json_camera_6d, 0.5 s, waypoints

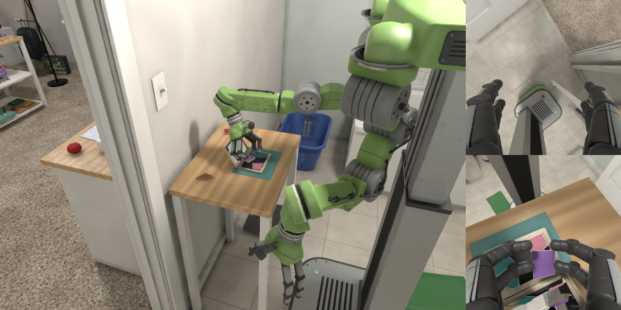R 73 10 1300, 40 90 16, -70 42 -58, 23, tips 18 -22 129, 18 17 129, -18 23 131, -18 -23 131. L 103 295 832, -17 79 59, -53 -58 62, 126, tips 18 74 147, 18 -74 147, -18 -74 147, -18 74 147. Base. Camera 1644, -3 -82 -57
{"right": {"position": [0.073, 0.010, 1.300], "rotation": [0.587, -0.118, -0.801, -0.703, 0.417, -0.576], "gripper": 0.023, "thumb": [0.018, -0.022, 0.129], "index": [0.018, 0.017, 0.129], "middle": [-0.018, 0.023, 0.131], "ring": [-0.018, -0.023, 0.131]}, "left": {"position": [0.103, 0.295, 0.832], "rotation": [-0.830, 0.213, -0.515, -0.532, -0.578, 0.618], "gripper": 0.126, "thumb": [0.018, 0.074, 0.147], "index": [0.018, -0.074, 0.147], "middle": [-0.018, -0.074, 0.147], "ring": [-0.018, 0.074, 0.147]}, "base": [0.000, 0.000, 0.000]}

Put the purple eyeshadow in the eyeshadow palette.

{"right": {"position": [0.092, 0.002, 1.337], "rotation": [0.691, -0.200, -0.694, -0.544, 0.490, -0.682], "gripper": 0.024, "thumb": [0.018, -0.023, 0.129], "index": [0.018, 0.017, 0.129], "middle": [-0.018, 0.017, 0.128], "ring": [-0.018, -0.018, 0.128]}, "left": {"position": [0.103, 0.295, 0.832], "rotation": [-0.830, 0.212, -0.516, -0.532, -0.578, 0.619], "gripper": 0.126, "thumb": [0.018, 0.074, 0.147], "index": [0.018, -0.074, 0.147], "middle": [-0.018, -0.074, 0.147], "ring": [-0.018, 0.074, 0.147]}, "base": [0.000, 0.000, 0.000]}
